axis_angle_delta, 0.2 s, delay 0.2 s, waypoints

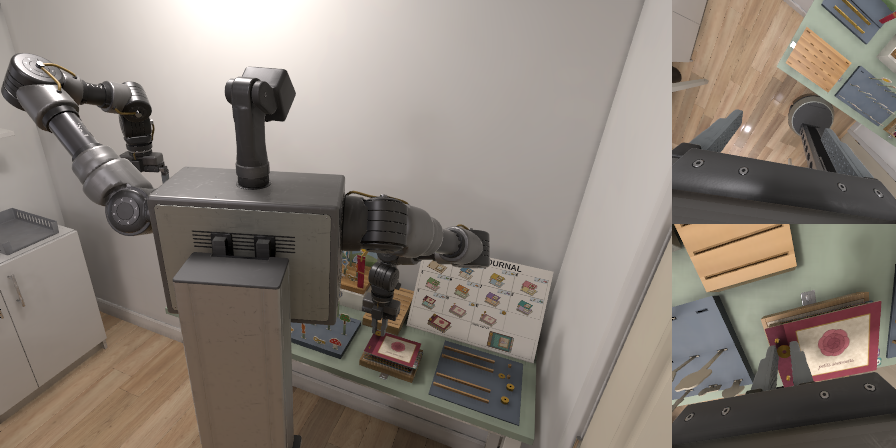R 355 -293 883, 0 0 -100, -35 -94 0, 18. L 425 437 1291, 0 0 -100, 0 -100 0, 110. Base. Camera -719 -216 1797, 89 6 -45, 8 -100 3

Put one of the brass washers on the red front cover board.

right position: 0.0 0.7 0.1; rotation: -0.56 -0.33 0.76 0.2; gripper: 1.4
left position: -0.1 -0.2 0.1
base: 0.0 0.0 0.0
